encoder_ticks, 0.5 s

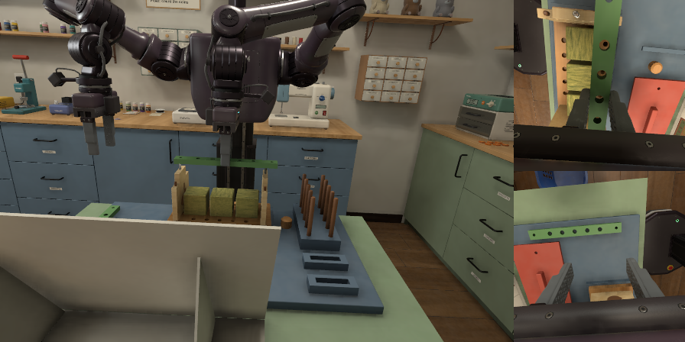R joints 136 50 -132 109 -77 25 52, 460 -275 214, 0 0 -100, -100 0 0, 68. L joints 121 12 -114 95 -70 28 81, 476 17 201, 1 -1 -100, 100 0 1, 23. Torso joints 723. Base. Camera 1146 89 409, -94 0 -33, -2 100 5
3598,2614,546,3291,1175,2330,2637,68,3427,2185,749,3124,1252,2372,2972,23,723,0,0,2048

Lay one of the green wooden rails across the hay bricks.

3595,2613,546,3289,1177,2329,2637,68,3415,2213,806,3303,1263,2313,3131,0,724,0,0,2048
